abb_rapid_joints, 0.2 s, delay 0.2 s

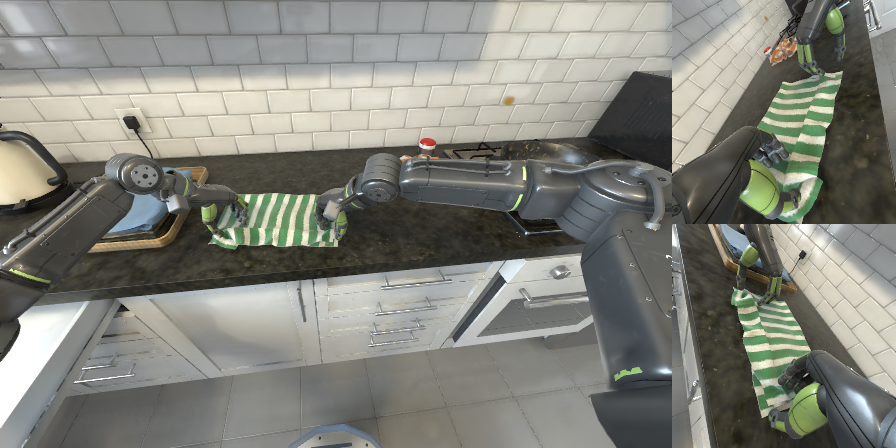R joints 98 33 -100 101 73 -49 36, 531 -32 954, 5 3 -100, 77 64 5, 35, tips 15 22 125, 21 72 126, 4 72 125, -12 73 122, -27 75 109. L joints 67 48 -53 89 83 -70 -15, 566 215 953, 3 -2 -100, -67 74 -4, 45, tips 15 -17 124, 21 -77 125, 4 -77 125, -13 -77 121, -27 -79 109. Torso joints 382. Base. Head -5 42. Camera 107 -6 1357, 74 -7 -67, -9 -100 0
T_ROB_R: MoveAbsJ [98.0,33.2,-99.6,100.6,72.5,-49.1,36.4], vmax, fine, tool0;
T_ROB_R: g_MoveTo 35.1;
T_ROB_R: Set_thumb [15.0,21.8,124.7];
T_ROB_R: Set_index [21.0,71.6,125.5];
T_ROB_R: Set_middle [3.9,72.2,125.0];
T_ROB_R: Set_ring [-12.4,72.5,121.7];
T_ROB_R: Set_little [-27.4,74.6,109.5];
T_ROB_L: MoveAbsJ [66.6,47.7,-53.1,88.5,82.6,-69.8,-15.2], vmax, fine, tool0;
T_ROB_L: g_MoveTo 45.1;
T_ROB_L: Set_thumb [15.1,-16.9,124.0];
T_ROB_L: Set_index [20.7,-77.1,125.4];
T_ROB_L: Set_middle [4.1,-76.8,125.1];
T_ROB_L: Set_ring [-12.7,-77.4,121.5];
T_ROB_L: Set_little [-27.1,-79.5,109.2];
Set_torso [381.5];
Set_base [0.0,0.0,0.0];
Set_head [-5.0,42.0];

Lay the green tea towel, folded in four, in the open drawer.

T_ROB_R: MoveAbsJ [102.8,36.4,-96.8,102.7,79.4,-53.3,32.8], vmax, fine, tool0;
T_ROB_R: g_MoveTo 35.0;
T_ROB_R: Set_thumb [14.9,22.0,124.6];
T_ROB_R: Set_index [21.1,72.0,125.4];
T_ROB_R: Set_middle [3.8,72.6,125.3];
T_ROB_R: Set_ring [-12.3,71.8,121.7];
T_ROB_R: Set_little [-27.9,74.1,108.9];
T_ROB_L: MoveAbsJ [71.1,49.0,-50.9,89.9,85.3,-75.7,-13.5], vmax, fine, tool0;
T_ROB_L: Set_thumb [15.0,-17.0,124.0];
T_ROB_L: Set_index [20.8,-77.2,125.1];
T_ROB_L: Set_middle [4.4,-76.7,124.8];
T_ROB_L: Set_ring [-13.0,-77.0,121.4];
T_ROB_L: Set_little [-27.0,-79.7,109.2];
Set_base [0.0,-0.1,0.0];
Set_head [-5.2,42.1];
